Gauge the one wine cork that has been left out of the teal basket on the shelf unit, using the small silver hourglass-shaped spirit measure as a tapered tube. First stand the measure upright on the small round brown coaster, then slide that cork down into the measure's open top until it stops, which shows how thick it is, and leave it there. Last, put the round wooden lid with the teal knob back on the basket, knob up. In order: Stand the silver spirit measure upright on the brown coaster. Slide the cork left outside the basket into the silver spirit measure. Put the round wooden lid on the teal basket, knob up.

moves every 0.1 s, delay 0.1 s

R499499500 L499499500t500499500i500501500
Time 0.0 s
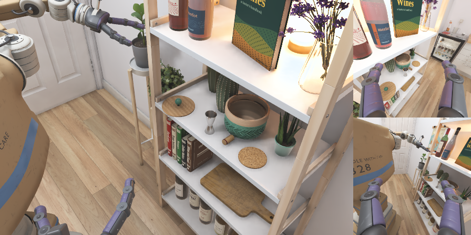C541 R463606322476517596595485526126t500426646i500574647e432616232 L465605468594530483486488402126t500575646i500426647e343591476

L504505500499500501500t500488500i500512500e507507508
L514514501497500503500t500488500i500512500e519513519
L521520502496499504500t500490500i500511500
R499499500 L522524502497498504500t500493500i500511500
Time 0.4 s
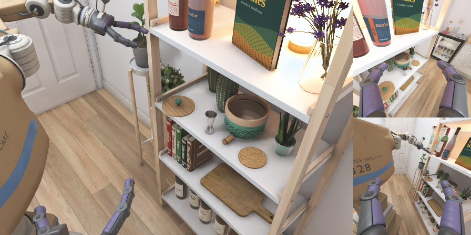C541 R463606322476517596595485526126t500426646i500574647e432616233 L471610469593532482486484402107t500562646i500439647e350595482

L520526501497498504500t500494500i500511500
L518526499497497504500t500495500i500511500
L517526498498496505500t500494500i500511500
L517527498499496505500t500493500i500511500
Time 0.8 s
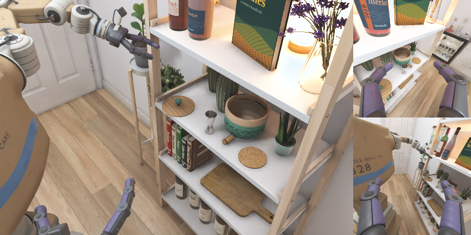C541 R463606322476517596595485526126t500426646i500574647e432616232 L479621469592537483490480403089t500556647i500450647e357596487

L517527498499496505500t500492500i500511500
L516528497499495505500t500492500i500512500
L515528497500495505500t500492500i500512500
L515529496501495505500t500492500i500505500
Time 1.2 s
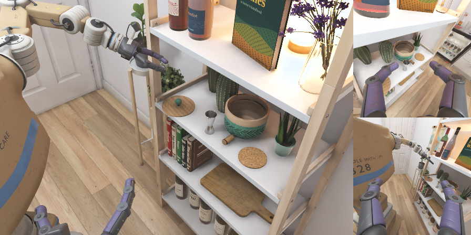C541 R463606323476517596595485526126t500426646i500574647e432616232 L486634469589543488498477403065t500546647i500464647e369596493

L515529495501495505500t500493500i500505500
L514528495501495505500t500489500
L513528495502495505500t500497499i500507498
L513529495502496505500t500489497i500518495
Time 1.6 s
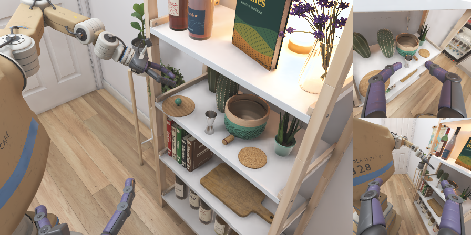C541 R463606323476517596595485526126t500426646i500574647e432616232 L493647468586550495507479402048t500534647i500470647e382597496

L514529494503496505500t500496499i500505499
L514528494503495505500t500489498i500510497
L514529493503494505500t500501501i500490502
L513529493504495505500
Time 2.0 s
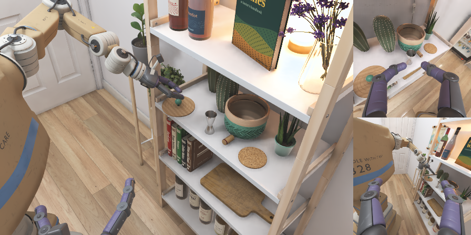C541 R463606323476517596595485526126t500426646i500574647e432616232 L500660466582557503515483402027t500526644i500482644e397599498

L513528494504495504500
L513529494504495504500t500501501i500496501
L513530493505495504500
L513529493506495503500e540513484
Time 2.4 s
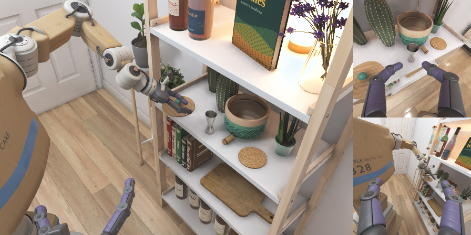C541 R463606322476517596595485526126t500426646i500574647e432616232 L507675463578562513523491403042t500529646i500471646e417605494

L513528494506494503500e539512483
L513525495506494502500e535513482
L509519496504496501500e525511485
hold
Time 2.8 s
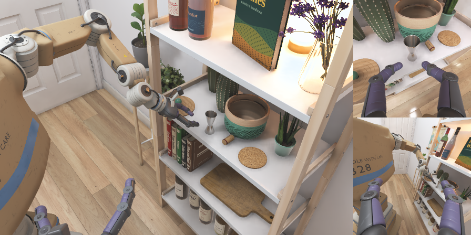C541 R463606322476517596595485526126t500426646i500574647e432616232 L512686462574563523530499405042t500529646i500471646e428609489

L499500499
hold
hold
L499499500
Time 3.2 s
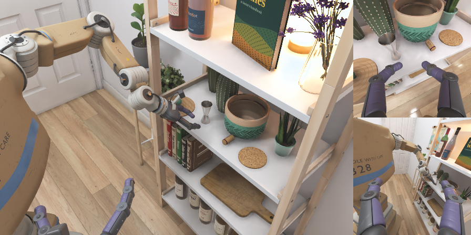C541 R463606322476517596595485526126t500426646i500574647e432616232 L513687462574563524531499405042t500529646i500471646e431610487

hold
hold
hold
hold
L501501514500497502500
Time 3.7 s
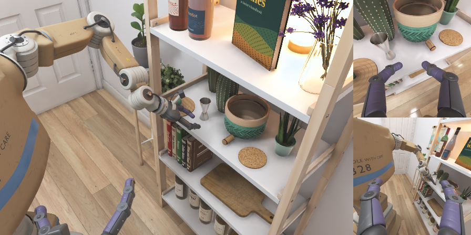C541 R463606322476517596595485526126t500426646i500574647e432616232 L513687462574563524531499405042t500529646i500471646e431611487

L504503529499494504500
L506505540498492505500
L507507544498491505500t500495500i500505500
L513509538499493504500
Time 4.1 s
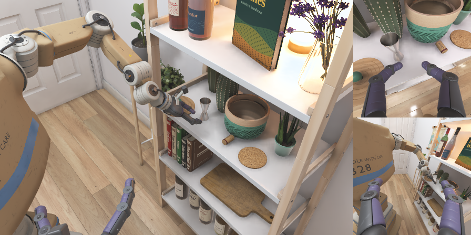C541 R463606322476517596595485526126t500426646i500574647e432616232 L514690475568567529539500408041t500529646i500471646e430610488

L518511527499496502500i500505500
L518511516t500496499i500506499
L514508509t500499500i500501500
L507503503
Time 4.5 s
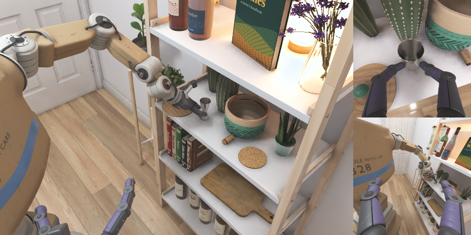C541 R463606322476517596595485526126t500426646i500574647e432616232 L522695486565570531544500410029t500523646i500478646e434612485

hold
hold
Lt500495500i500504500
hold
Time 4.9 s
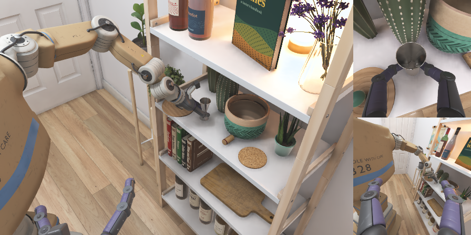C541 R463606322476517596595485526126t500426646i500574647e432616232 L523696486565569531544500410030t500524646i500477646e435612484

Lt500495500i500504500
Lt500495500i500504500
Lt500495500i500504500
Lt500495500i500504500
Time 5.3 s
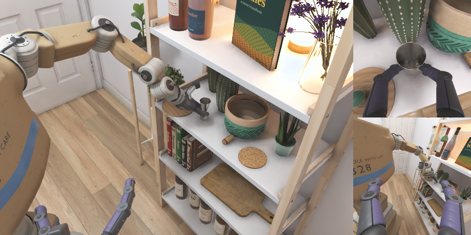C541 R463606322476517596595485526126t500426646i500574647e432616232 L523696486565569531544500410018t500516646i500482646e435612484

Lt500499500i500501500
Lt500494497i500510496
Lt500488494i500518492
Lt500485493i500522490
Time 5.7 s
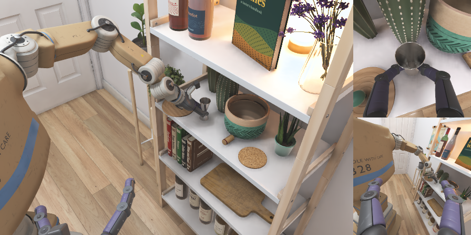C541 R463606322476517596595485526126t500426646i500574647e432616232 L523696486565569531544500410014t500514646i500484646e435612484

hold
hold
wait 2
L498497499
L498496499
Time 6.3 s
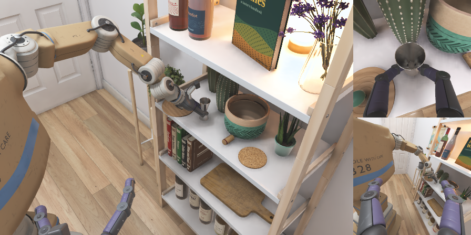C541 R463606322476517596595485526126t500426646i500574647e432616232 L523696486565569531544500410013t500514645i500484646e435612484

hold
hold
hold
L500487491
L502476481
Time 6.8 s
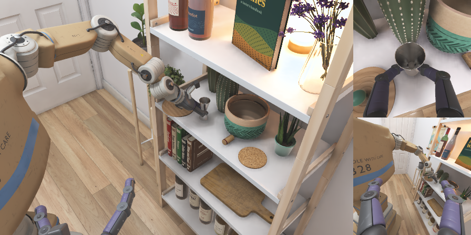C541 R463606322476517596595485526126t500426646i500574647e432616232 L523695486565570531544500410013t500514645i500484646e435612485

L506473470501502500500
L509477461501504500500
L513486456500506499500
L516493453500507499500
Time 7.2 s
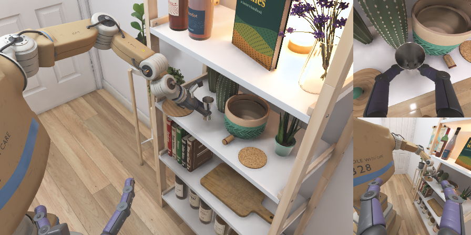C541 R463606322476517596595485526126t500426646i500574647e432616232 L526685472566569529540500408013t500514645i500484646e439610481

L519497454500508499500
L522497455500508499500e526502473
L527498459500508499500
L532499462501508499500
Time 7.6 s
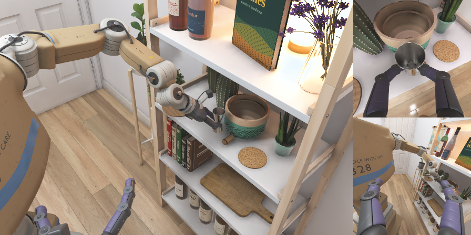C541 R463606322476517596595485526126t500426646i500574647e432616232 L536685453570568521529500404013t500514645i500484646e450611471

L536500467500508499500
L539500470500508499500
L535504475500506499500
L530509478500505499500
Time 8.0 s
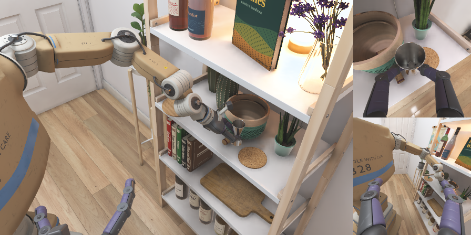C541 R463606322476517596595485526126t500426646i500574647e431616232 L553686439572568514519500402013t500514645i500484646e459614456

L522512483
L513512490
L505507496
hold
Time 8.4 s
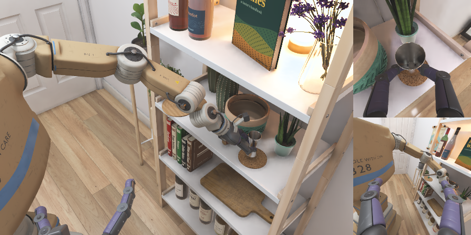C541 R463606322476517596595485526126t500426646i500574647e431616232 L562691433573567511515500401013t500514645i500484646e463618443

L498498501500500499500
hold
hold
hold
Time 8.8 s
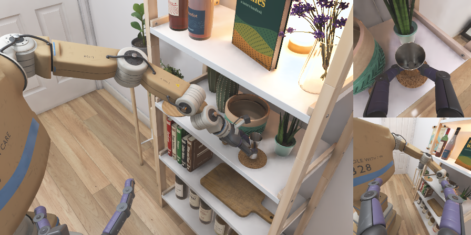C541 R463606322476517596595485526126t500426646i500574647e431616232 L562692433574567511515500401013t500514645i500484646e463619443

hold
L497498501
L497498502
hold
hold
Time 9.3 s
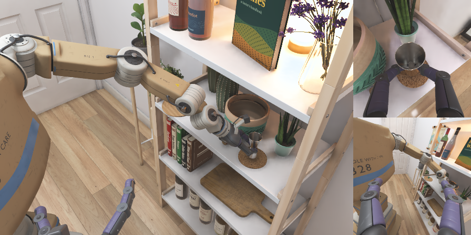C541 R463606322476517596595485526126t500426646i500574647e431616232 L562692433574567511515500401013t500514645i500484646e463619444

hold
L499501500500500502500
L500504500500500505500
L500505500501500506500
L499503500501500505500t500489496i500516494
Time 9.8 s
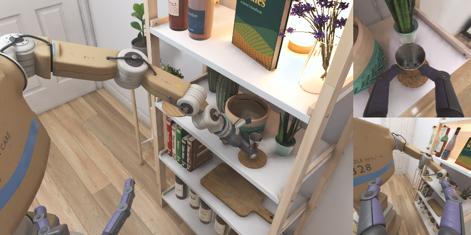C541 R463606322476517596595485526126t500426646i500574647e431616232 L562693433571569511515500401013t500514645i500484646e463619440

Lt500496499i500506499
Lt500501500i500499500
L497499501t500503500i500497500
Lt500505499i500496499
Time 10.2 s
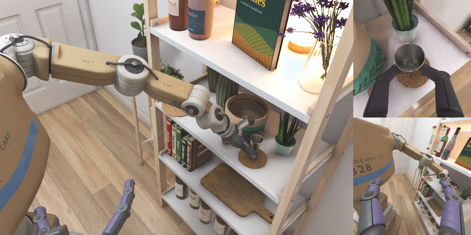C541 R463606322476517596595485526126t500426646i500574647e431616232 L563694433568572512515502401015t500515646i500483646e464620435

Lt500509500i500493500
Lt500507500i500495500
Li500498501
hold
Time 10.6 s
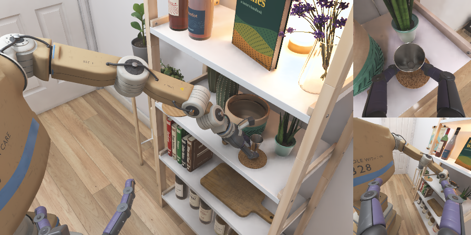C541 R463606322476517596595485526126t500426646i500574647e431616232 L563695433568572512515502401031t500524646i500476646e464620434

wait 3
L496497500
L495497500
hold
hold
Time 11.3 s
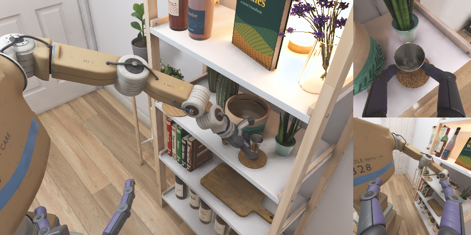C541 R463606322476517596595485526126t500426646i500574647e431616232 L563694433568572512515502401030t500524646i500477647e464620435

hold
L486494498t500506501i500494500
L475489497
L465487501499495500500t500504500
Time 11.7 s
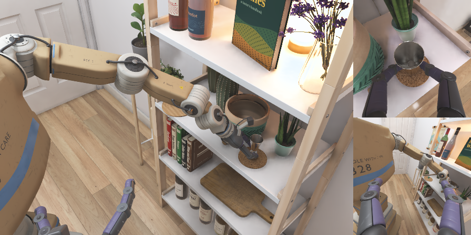C541 R463606322476517596595485526126t500426646i500574647e431616232 L559693433568572512515502401036t500527646i500474647e463617445

L457490505499488500500
L458493508500483499500
L467497510500481499500
L475501512500480500500
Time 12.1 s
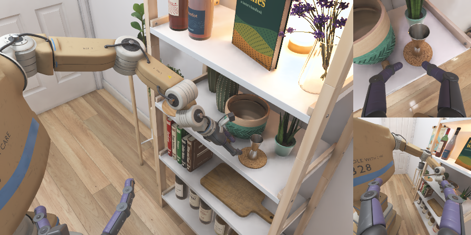C541 R463606322476517596595485526126t500426646i500574647e431616232 L543690435566571523532501405042t500529646i500471647e459615454

L478503512500480500500
L478503512500481499500
L478502512501481499500
L482501509501485500500
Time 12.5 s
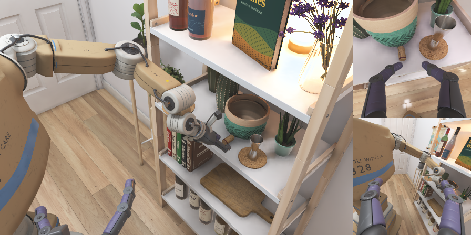C541 R463606322476517596595485526126t500426646i500574647e432616232 L535691439559571538554500416042t500529646i500471647e460619452

hold
L497499501500498500500
hold
hold
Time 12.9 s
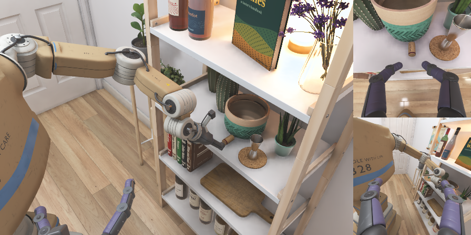C541 R463606322476517596595485526126t500426646i500574647e431616232 L531692442554571546565500424042t500529646i500471647e460621449

hold
hold
L500500500
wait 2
L499498500
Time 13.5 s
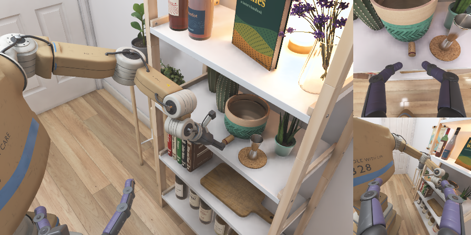C541 R463606322476517596595485526126t500426646i500574647e431616232 L532692442554571546565500424042t500529646i500471647e460621449

hold
L499499501t500497500i500504500
L504505505i500506499
L511512510i500503500
L514515513t500496499i500505499
L514515513500500500500t500499500i500499500
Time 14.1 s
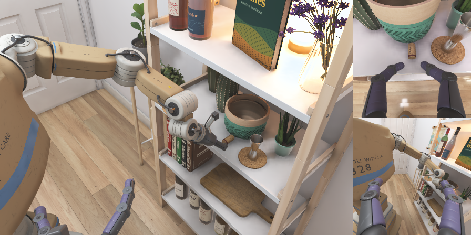C541 R463606322476517596595485526126t500426646i500574647e431616232 L535696445554571546565500424035t500526646i500475646e460621448

L512512511
L509509509
L504504505
hold
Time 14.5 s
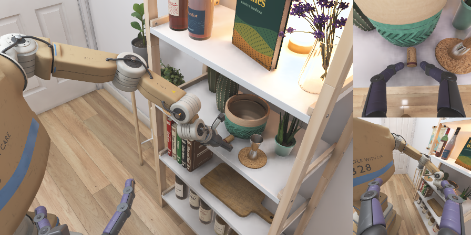C541 R463606322476517596595485526126t500426646i500574647e431616232 L540702449553571546565501424034t500526646i500475646e461623444

hold
Lt500496500i500504500
hold
Lt500495500i500504500
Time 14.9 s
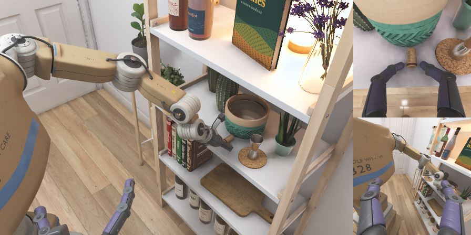C541 R463606322476517596595485526126t500426646i500574647e431616232 L540702449554571546565500424029t500523646i500477646e461623445

Lt500496500i500504500
Lt500496500i500504500
Lt500496500i500504500
Lt500496500i500504500
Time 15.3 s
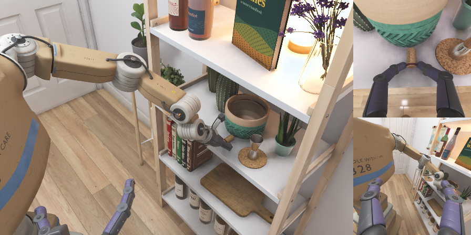C541 R463606322476517596595485526126t500426646i500574647e431616232 L540702449554571546565500424021t500518646i500481646e461623445

Lt500498499i500503499
Lt500495498i500510497
Lt500491496i500515494
Lt500490496i500515494
Lt500489496i500516494
